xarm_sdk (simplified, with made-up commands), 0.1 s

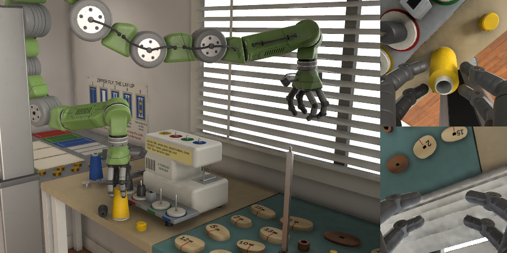R 643 -528 332, 10 0 -99, 34 94 4, 54, tips 18 -35 135, 18 35 134, -18 34 134, -18 -35 135. L 196 -143 94, 0 -1 -100, -70 -71 0, 42, tips 18 29 147, 18 -29 147, -18 -29 146, -18 30 147. Base. Camera -566 -1278 606, 67 71 -22, 73 -68 1
right.set_servo_cartesian([642.9, -527.7, 332.0, 177.9, 5.6, 159.9])
right.set_gripper_position(361)
right.move_thumb(18.5, -35.0, 134.6)
right.move_index(18.4, 34.6, 134.2)
right.move_middle(-18.4, 34.2, 134.1)
right.move_ring(-18.4, -34.6, 134.8)
left.set_servo_cartesian([196.4, -142.7, 93.6, 179.8, -0.2, -44.8])
left.set_gripper_position(286)
left.move_thumb(18.1, 29.1, 147.0)
left.move_index(18.4, -29.4, 146.5)
left.move_middle(-18.4, -29.5, 146.4)
left.move_ring(-18.4, 29.7, 146.6)
base.move(0.0, 0.0, 0.0)

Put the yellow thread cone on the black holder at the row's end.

right.set_servo_cartesian([643.0, -527.7, 331.9, 177.9, 5.5, 159.9])
right.move_index(18.4, 35.1, 134.9)
right.move_middle(-18.4, 34.1, 134.2)
right.move_ring(-18.4, -34.4, 134.8)
left.set_servo_cartesian([196.3, -142.6, 92.1, 179.8, -0.1, -45.3])
left.set_gripper_position(241)
left.move_thumb(18.1, 22.1, 147.0)
left.move_index(18.4, -24.4, 146.5)
left.move_middle(-18.4, -24.5, 146.4)
left.move_ring(-18.4, 23.7, 146.6)
base.move(0.1, 0.0, 0.0)
